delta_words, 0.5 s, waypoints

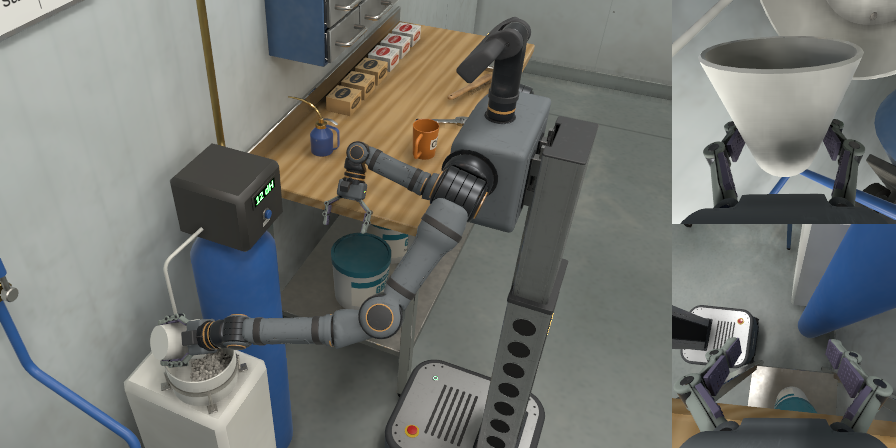R 9 1261 1504, -20 82 -54, -94 0 35, 106. L -422 1219 1040, -84 47 28, 11 64 -76, 82. Camera 2135, -1 64 77, 100 1 0

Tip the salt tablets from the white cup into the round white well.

R right 0 tipaway 0 L right 0 tipaway 0 close 13
